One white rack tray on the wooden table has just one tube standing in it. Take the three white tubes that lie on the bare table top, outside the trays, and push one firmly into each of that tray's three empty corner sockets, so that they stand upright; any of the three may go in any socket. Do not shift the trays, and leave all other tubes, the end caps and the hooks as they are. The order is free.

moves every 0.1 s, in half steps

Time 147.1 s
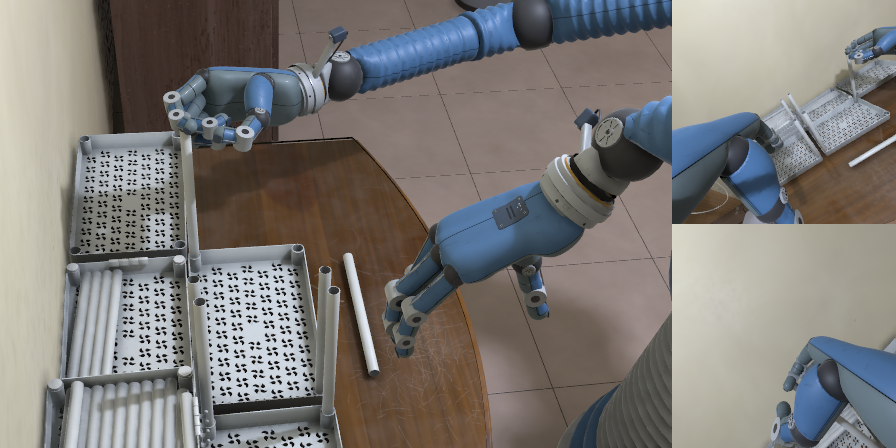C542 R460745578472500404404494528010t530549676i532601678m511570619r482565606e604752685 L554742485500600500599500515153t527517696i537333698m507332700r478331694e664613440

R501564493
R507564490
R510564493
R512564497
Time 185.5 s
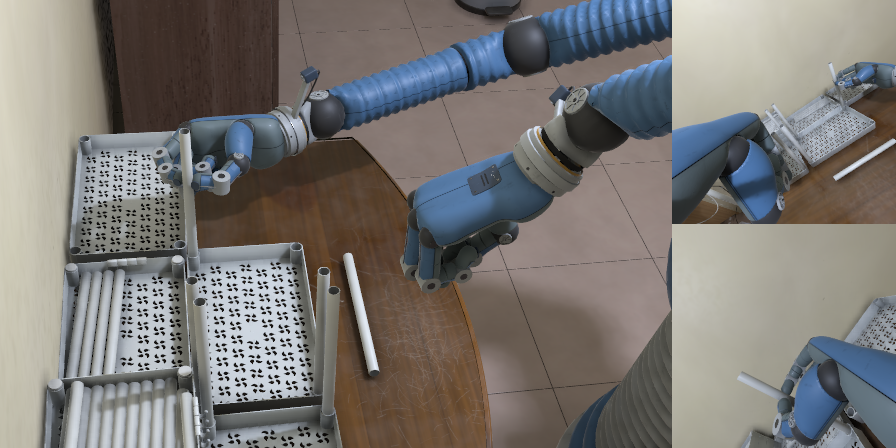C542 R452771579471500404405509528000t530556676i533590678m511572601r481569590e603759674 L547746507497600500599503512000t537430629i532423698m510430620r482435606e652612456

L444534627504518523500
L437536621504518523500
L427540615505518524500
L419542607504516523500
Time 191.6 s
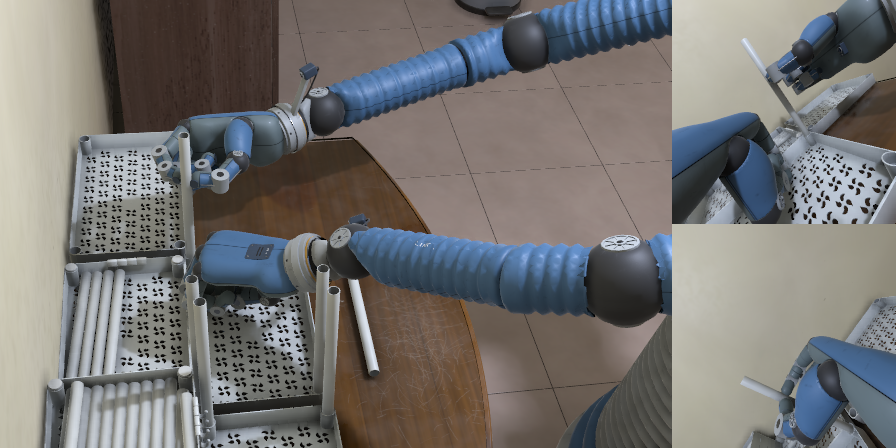C542 R452769579471500404405510528000t527557675i533590679m511572601r481569590e602757675 L464814555465593510591536478000t537430629i532423698m510430620r482435606e602722482

R507484486510500502500 Li499496501
R514484487509498509500
R518488496503498512500 Li499496501
R518512510498500510500 Li499494502
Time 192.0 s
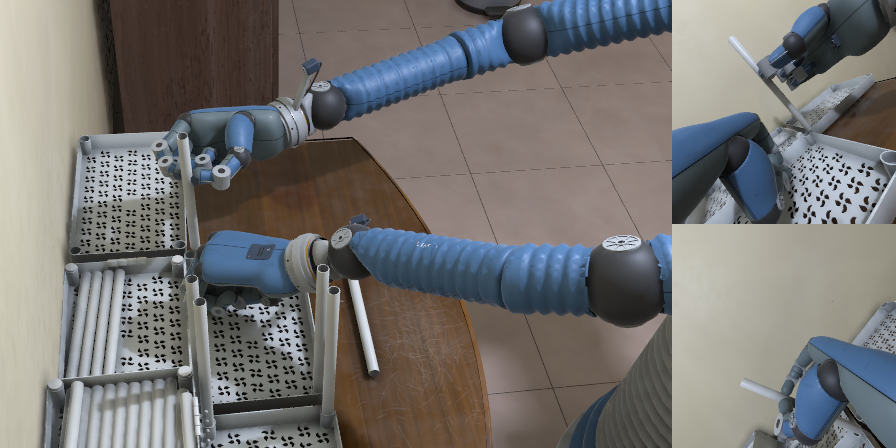C542 R453766577472503404404505528000t528556675i533590679m511572601r481569590e602755676 L465814555465593510591536478000t537430629i531421699m510430620r482435606e602723482

R511516519490500507500 Li500502499
R506514522487500501500 Li499495501
R498512519487500495500 Li499496501
R490506516490500492500
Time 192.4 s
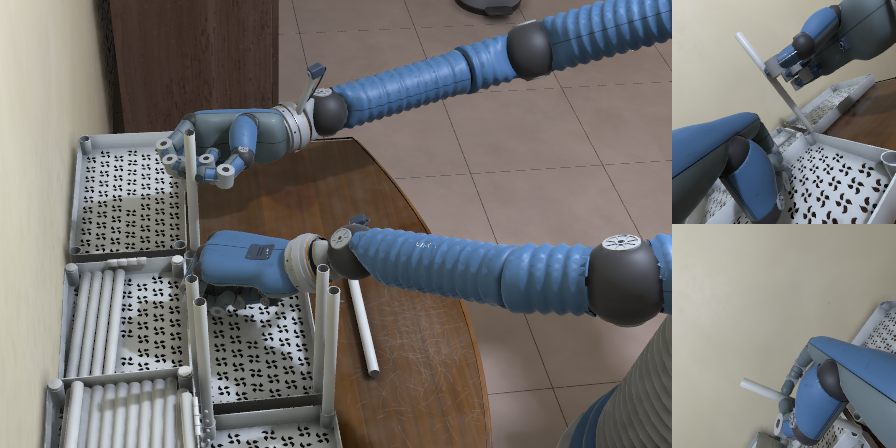C542 R454767579472497404404504528000t528556675i533590679m511572601r481569590e605762674 L464814555465593510591536478000t537430629i531421698m510430620r482435606e602723482

R485502505494500487500 Li501507498
R483498497500500487500 Li502509497
R486498489508500488500 Li502510496
R491496484514502492500 Li501506498
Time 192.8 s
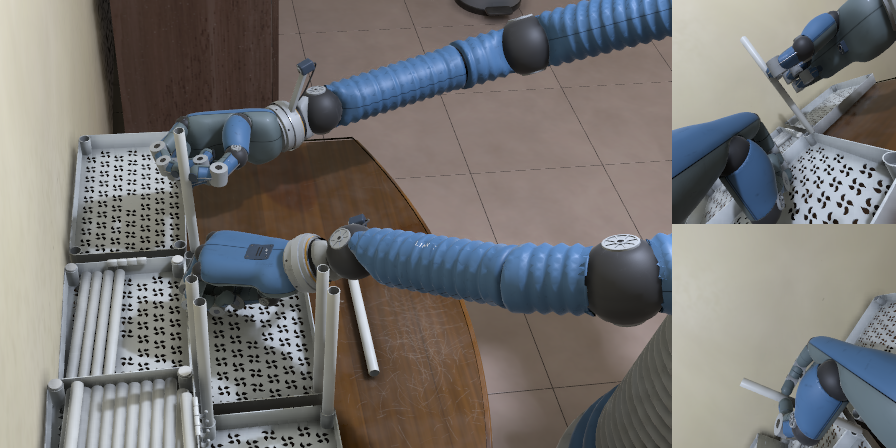C542 R451768580472496404405512527000t528556675i533590679m511572601r481569590e602757674 L464814555465593510591536478000t537430629i532423698m510430620r482435606e602723482

R501496484516502497500 L516538497i501507498
R509496485515502504500 Li501508497
R514496492508500507500 Li502512495
R516498497502498510500 Li502513494
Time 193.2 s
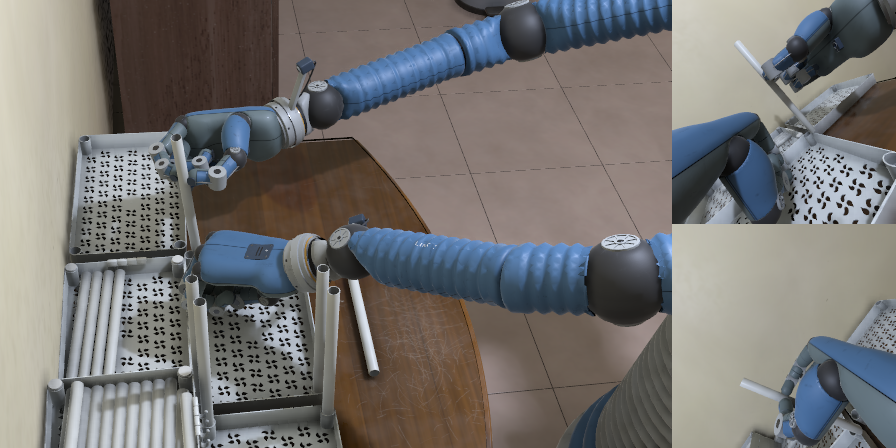C542 R451768578471503404405510529000t528556675i533590679m511572601r481569590e600753677 L464814555465593510591536478000t537430629i532425698m510430620r482435606e602723483

R511498506496498506500t502514494
R506498508495500502500 Li503514494
hold
Li503514494
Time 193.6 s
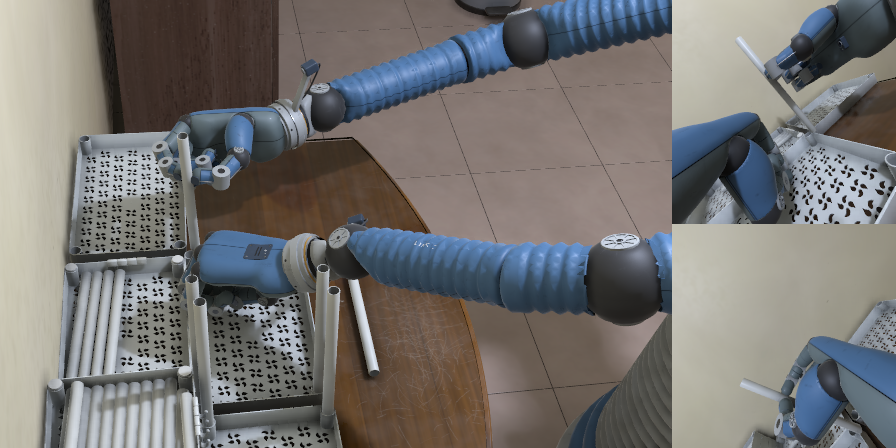C542 R452768579472501404404508528000t528556675i533590679m511572601r481569590e602756676 L463814555465593510591536479000t537430629i533425697m510430620r482435606e602723483

R502498499498500501500 Li502515493
Li501517492
hold
hold
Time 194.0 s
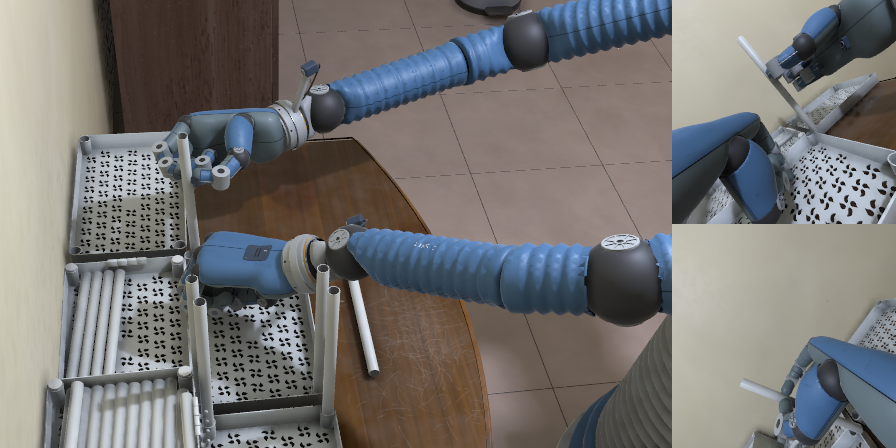C542 R452768579472500404404508528000t528556675i533590679m511572601r481569590e602757676 L463814554465593510591536479000t537430629i535428697m510430620r482435606e602723483

hold
R502496499 L521538502i501515493
R502492499 L521534502
R502486499 L520528500i503516493
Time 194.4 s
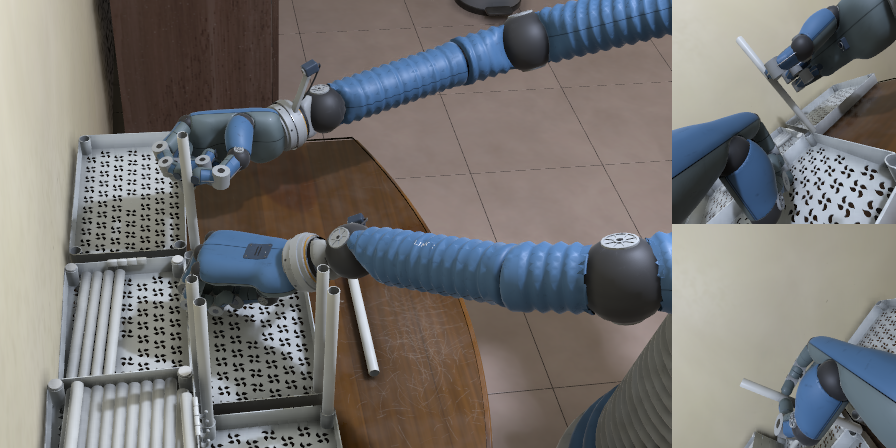C542 R452768579472500404404508528000t528556675i533590679m511572601r481569590e603757676 L463814555465593510591536479000t537430629i533430696m510430620r482435606e602723483

R495480502498500495500 L519520498
R486474504493500490500 L518512496i503513494
R476476511488500483500 L516502497i502511494
R468480517486502478500 L514494496i502510495
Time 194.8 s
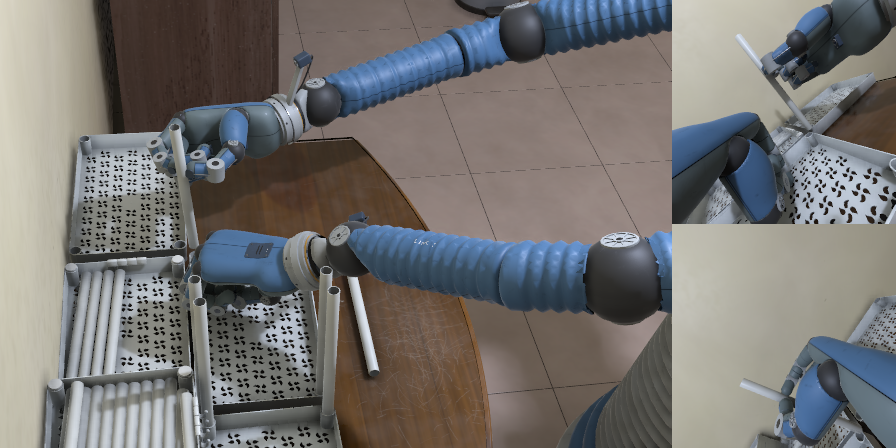C542 R449765580472497404405515528000t528557675i533590679m511572601r481569590e601753677 L464814555466594509591535478000t537431629i534436693m510430620r482435606e602721482

R463486519483502473500 L512484497i500505497
R460490518482504471500 L511472499i500502499
R464498517483504473500 L513452499i498495502
R466504513484504474500 L516436497i497489505
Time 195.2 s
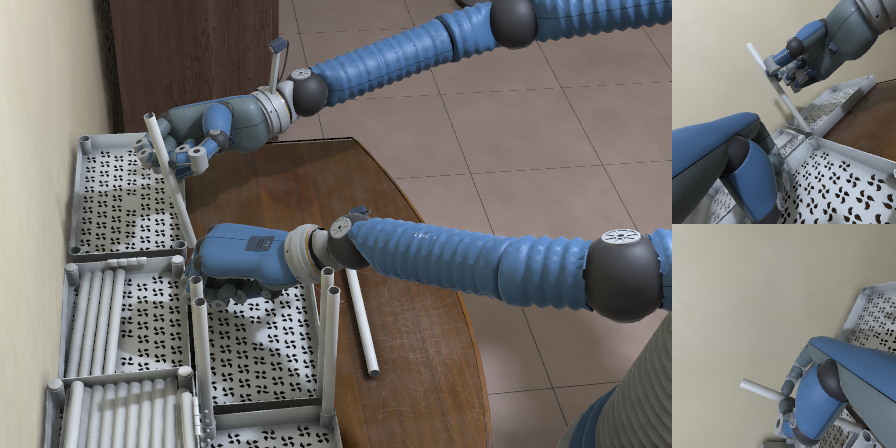C542 R443764583470491405409532526000t528557675i533590679m511572601r481569590e596745676 L465810555466594508591535478000t537430629i534434694m510430620r482435606e601718480

R472508511488504479500 L529414496i498488505
R477508506489502481500 L545398497
R484506503494502487500 L568388495e503430435
R491502500496502491500 L586388496i500499501
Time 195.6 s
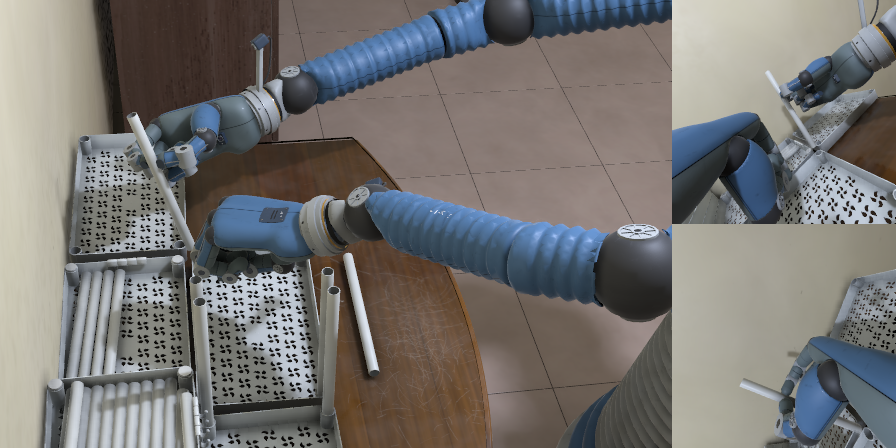C542 R438766584468488406413542524000t528557675i533590679m511572601r481569590e592741672 L471794555465593508591536478000t537430629i532424698m510430620r482435606e601708471

R497500499 L603396495
L610402496i500501500
L616408493500498491500i500501500
L618414488499494487500
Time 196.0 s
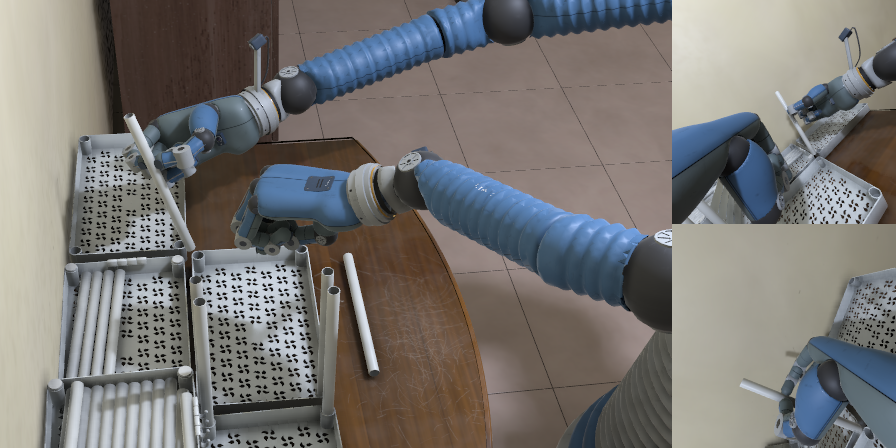C542 R438766584468488406413544524000t528557675i533590679m511572601r481569590e592740671 L488778554465593509591536480000t537430629i532423698m510430620r482435606e605696456

L619418481499490483500
L622424473498488481500e524424461
L622428464497486479500e527428459
L620432454496486477500e531432457
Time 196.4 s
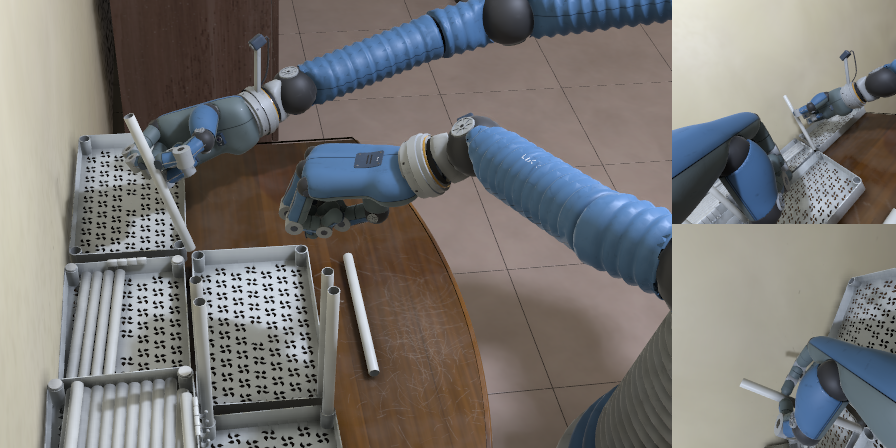C542 R438766584467488406413544524000t528557675i533590679m511572601r481569590e592740671 L507766550471595507594530486000t537430629i532424698m510430620r482435606e610684447

Rt501514493 L617434444496484477500e535434456
L613438435496484477500e539438451
L611442425496484477500e544444447
L605444417497484479500
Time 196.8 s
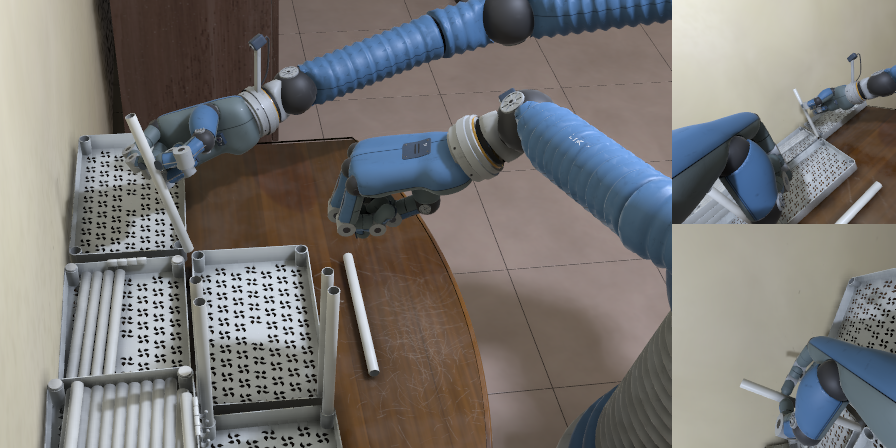C542 R438766584467488406413544524000t527557675i533590679m511572601r481569590e592740671 L525756539479598504598521495000t537430629i532424698m510430620r482435606e617674437

L598448407497484479500
L591452397497484479500
L583456387496484477500e561470432
L575460380496484477500e565478431
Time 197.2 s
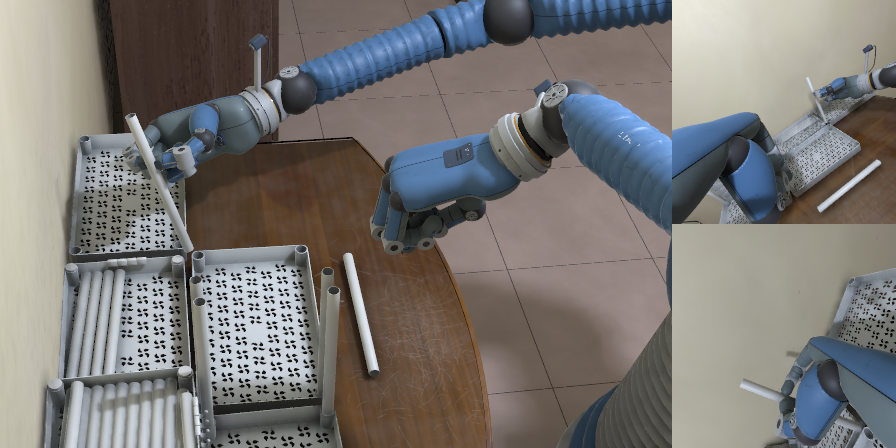C542 R438766584467488406413544525000t527557675i533590679m511572601r481569590e592740671 L538750526486599503599514502000t537430629i532424698m510430620r482435606e627666425

L566464375497482479500e567486430
L559466370497482479500e570490431
L550470369498484481500e572496432
L543472373498488486500e570504437
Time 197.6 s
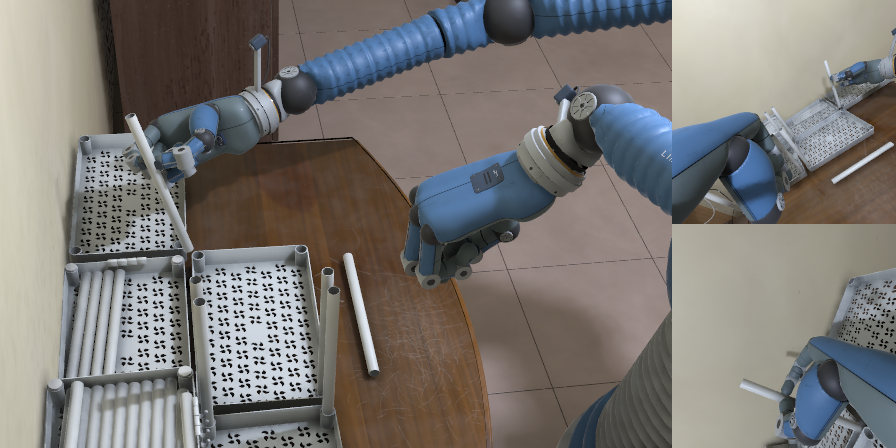C542 R438766584467488406414544525000t527557675i533590679m511572601r481569590e592740671 L548745506496600501599504511000t537430629i532424698m510430620r482435606e640664413

L534478386498492490500e566510441
L528482402e557514452
L520486423
L514490443
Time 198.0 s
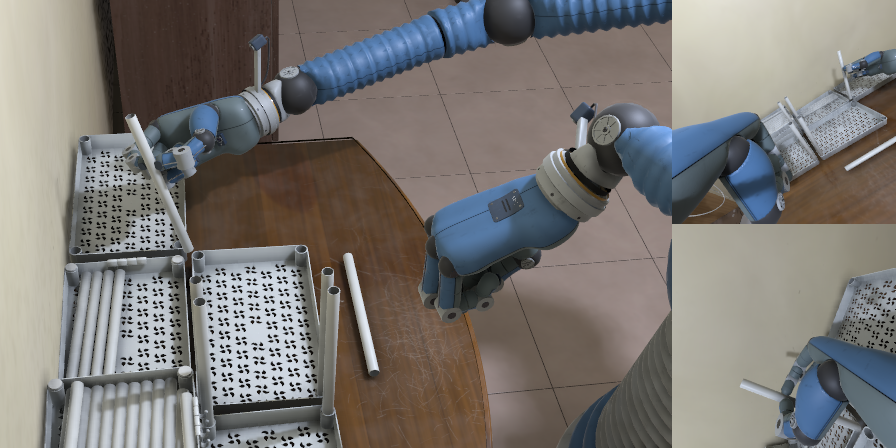C542 R438766584467488406414544525000t527557675i533590679m511572601r481569590e592740671 L553742488499600501599501515000t537430629i532424698m510430620r482435606e652666403

L507494466
hold
L503496497
hold
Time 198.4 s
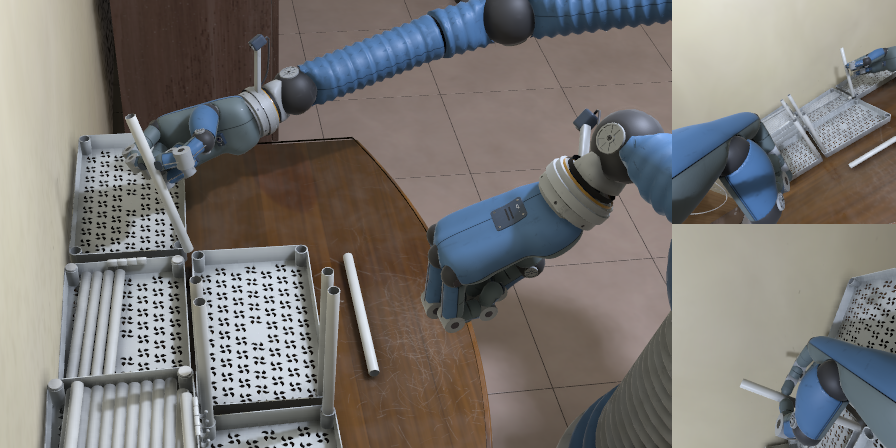C542 R438766584467488406414544525000t527557675i533590679m511572601r481569590e592740671 L554741485500600501599500515000t537430629i532424698m510430620r482435606e655666401

hold
hold
R514494498501498497500
R523496498503498492500
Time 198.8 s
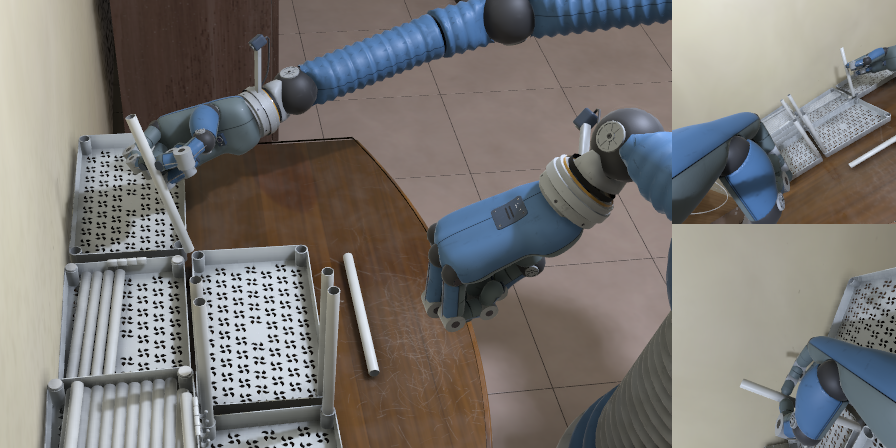C542 R438766584468489406414544524000t527557675i533590679m511572601r481569590e592740671 L554741485500600500599500515000t537430629i532424698m510430620r482435606e654666401

R523498498
R518500501
R509502500
R504506500
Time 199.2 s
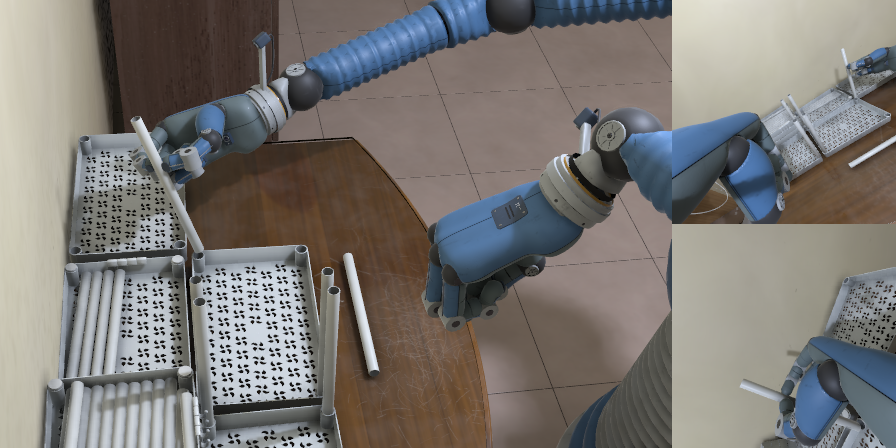C542 R441767584467491406415547525000t527557675i533590679m511572601r481569590e592737676 L554741485500600500599500515000t537430629i532424698m510430620r482435606e654666401

R502508499 L502498499
R504510498
R502510499
R503508501
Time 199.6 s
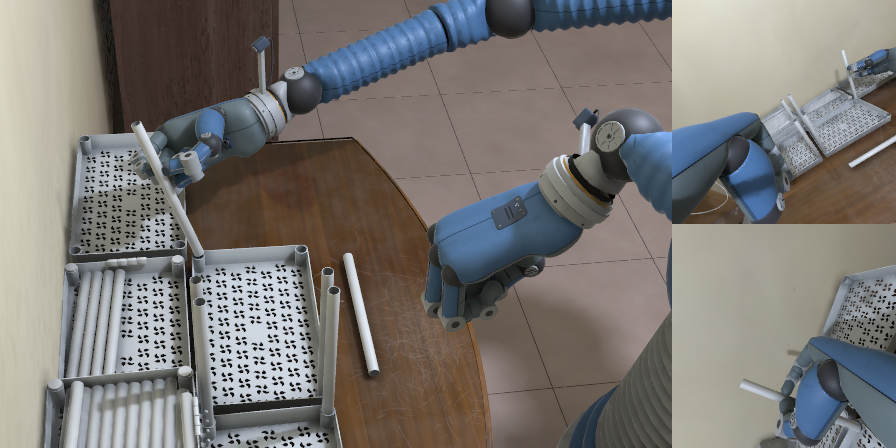C542 R441769584468491406415547524000t527557675i533590679m511572601r481569590e592739674 L554741485500600500599500515000t537430629i532424698m510430620r482435606e654666401

R501504502
R499500503
R498498501
R498496501
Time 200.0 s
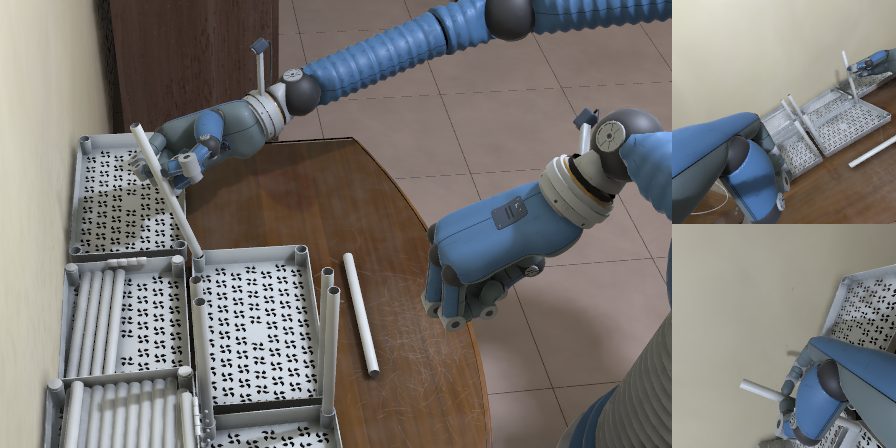C542 R440770584468491406415546524000t527557675i533590679m511572601r481569590e592739673 L554741485500600500599500515000t537430629i532424698m510430620r482435606e654666401

R502496499501500502500
R505494498502500505500
R519494494504500514500
R533490490506500522500t501513494i503484491
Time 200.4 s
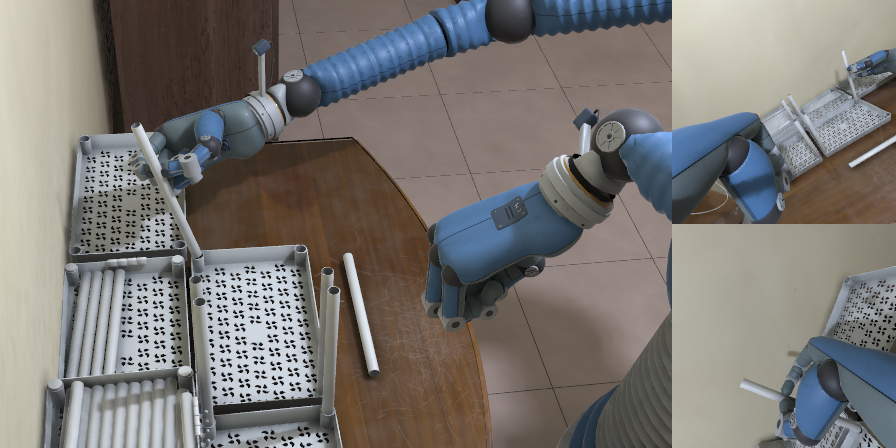C542 R441770584468491406413543525000t527557675i533590679m511572601r481569590e592741673 L554741485500600500599500515000t537430629i532424698m510430620r482435606e654666401

R549490487508500532500
R557486485509500538500
R561490485509500540500
R559492489509500538500
